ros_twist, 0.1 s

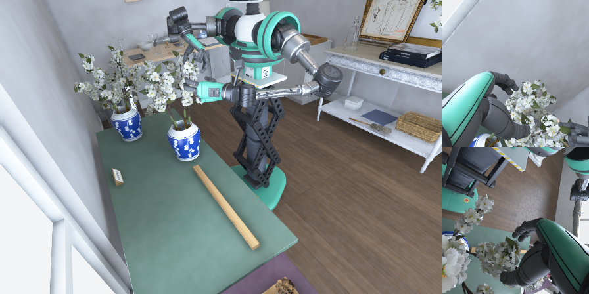R 364 29 1260, 45 16 -88, -80 50 -32, 68, tips 15 5 124, 23 89 126, 7 88 125, -10 40 66, -22 39 59. L 443 228 1277, -7 -100 -2, -99 7 -10, 68, tips 15 -5 125, 24 -88 125, 6 -88 125, -10 -41 66, -22 -39 59. Base. Camera 786 1019 1591, -37 -71 -60, -85 52 -9

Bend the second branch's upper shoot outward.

right_twist: {linear: {x: 0.000, y: 0.000, z: 0.000}, angular: {x: 0.00, y: 0.00, z: 0.00}}
right_gripper: {position: 0.068}
right_thumb: {thumb_x: 0.000, thumb_y: 0.000, thumb_z: 0.000}
right_index: {index_x: 0.000, index_y: 0.000, index_z: 0.000}
right_middle: {middle_x: 0.000, middle_y: 0.000, middle_z: 0.000}
right_ring: {ring_x: 0.000, ring_y: 0.000, ring_z: 0.000}
right_little: {little_x: 0.000, little_y: 0.000, little_z: 0.000}
left_twist: {linear: {x: 0.000, y: 0.000, z: 0.000}, angular: {x: 0.00, y: 0.00, z: 0.00}}
left_gripper: {position: 0.068}
left_thumb: {thumb_x: 0.000, thumb_y: 0.000, thumb_z: 0.000}
left_index: {index_x: 0.000, index_y: 0.000, index_z: 0.000}
left_middle: {middle_x: 0.000, middle_y: 0.000, middle_z: 0.000}
left_ring: {ring_x: 0.000, ring_y: 0.000, ring_z: 0.000}
left_little: {little_x: 0.000, little_y: 0.000, little_z: 0.000}
cmd_vel: {linear: {x: 0.000, y: 0.000}, angular: {z: 0.00}}
